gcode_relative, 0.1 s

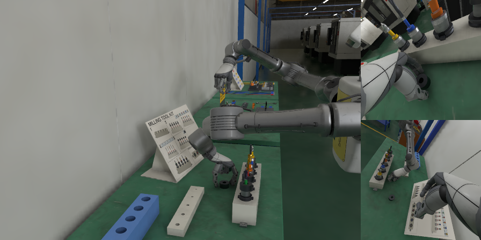R 587 -388 355, 0 0 -100, 40 92 0, 8, tips 17 34 123, 18 68 124, 7 47 80, -11 43 71. L 535 -87 18, 0 0 -100, 80 59 0, 55, tips 13 -15 134, 25 -86 135, 6 -86 135, -11 -43 71. Base. Camera 341 1155 627, 29 -92 -25, -96 -29 -2

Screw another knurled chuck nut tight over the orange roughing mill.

T1 G91 G1 X0.0 Y0.0 Z0.0 A0.0 B0.0 C0.0 S7.9
T2 G91 G1 X0.0 Y0.0 Z0.0 A0.0 B0.0 C0.0 S43.7
T2 M100 (thumb) 0.5 -3.2 0.0
T2 M100 (index) 0.0 3.1 0.0
T2 M100 (middle) 0.0 3.5 0.0
